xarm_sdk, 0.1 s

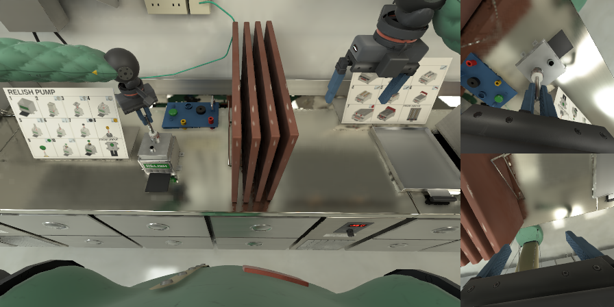R 508 -269 1346, 0 0 -100, 0 -100 0, 110. L 650 309 1114, 0 0 -100, -60 80 0, 11. Base. Camera 136 2 1645, 58 1 -82, 2 -100 0
right.set_servo_cartesian([507.6, -269.0, 1345.9, -180.0, 0.1, 0.1])
right.set_gripper_position(850)
left.set_servo_cartesian([649.6, 309.3, 1114.4, -180.0, 0.0, -143.2])
left.set_gripper_position(86)
base.move(0.0, 0.0, 0.0)

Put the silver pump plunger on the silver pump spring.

right.set_servo_cartesian([507.6, -268.9, 1346.0, -179.9, 0.2, 0.1])
left.set_servo_cartesian([649.3, 309.9, 1109.9, -180.0, 0.1, -143.2])
left.set_gripper_position(3)
base.move(0.0, -0.2, 0.0)
